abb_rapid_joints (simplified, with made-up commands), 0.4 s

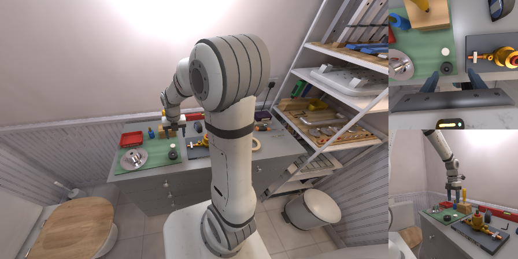R joints -12 13 117 0 50 17, 484 89 148, 0 1 -100, -10 -100 -1, 72. Torso joints 510. Base. Camera 2 128 664, 68 -20 -70, -28 -96 0
MoveAbsJ [-11.7,12.8,117.3,0.4,49.8,17.0], v10, fine, tool0;
g_MoveTo 71.9;
Set_torso [509.7];
Set_base [0.0,0.0,0.0];

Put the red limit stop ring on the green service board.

MoveAbsJ [1.1,9.9,118.9,-0.1,51.3,5.4], v300, fine, tool0;
Set_base [0.1,0.0,0.0];
